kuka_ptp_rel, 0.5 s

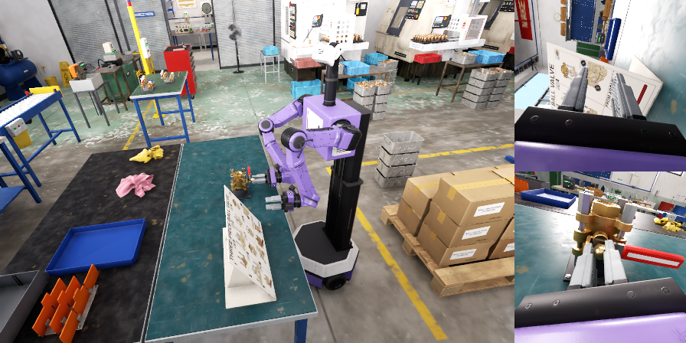R joints 73 -2 53 94 -126 -148 -16, 488 20 92, 99 -17 0, -15 -91 39, 16. L joints 108 5 -10 125 -74 141 37, 478 276 119, 98 -18 0, 0 0 -100, 36. Torso joints 820. Base. Camera 734 1254 982, -18 -81 -55, -97 25 -6

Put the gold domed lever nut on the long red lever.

R: PTP_REL {A1 -9.86, A2 5.74, A3 9.62, A4 0.03, A5 -19.73, A6 6.51, A7 44.20}
R: GRIP(0.2)
